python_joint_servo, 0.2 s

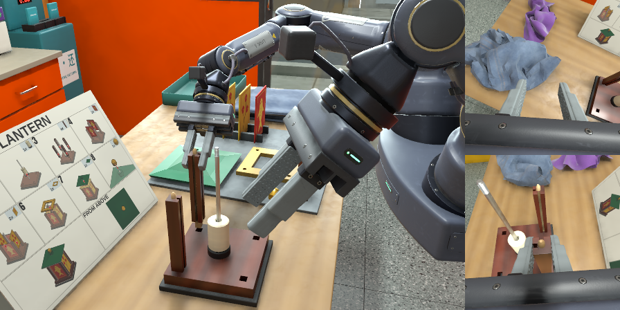R joints 21 78 65 84 124 -38 -38, 552 104 193, 11 78 -62, 99 -14 0, 21. L joints 102 63 123 114 91 -78 27, 412 464 336, 63 12 -77, 18 -98 0, 44. Torso joints 590. Base. Camera 396 840 582, 10 -89 -45, -99 -11 -1
right.servo_j([0.371, 1.362, 1.128, 1.462, 2.170, -0.665, -0.669])
right.gripper.move(0.021)
left.servo_j([1.780, 1.095, 2.154, 1.985, 1.589, -1.354, 0.480])
left.gripper.move(0.044)
torso.move(0.590)
base.move(0.000, 0.000, 0.000)

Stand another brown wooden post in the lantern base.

right.servo_j([0.373, 1.367, 1.115, 1.464, 2.189, -0.648, -0.701])
right.gripper.move(0.010)
left.servo_j([1.779, 1.092, 2.157, 1.982, 1.593, -1.356, 0.479])
torso.move(0.589)
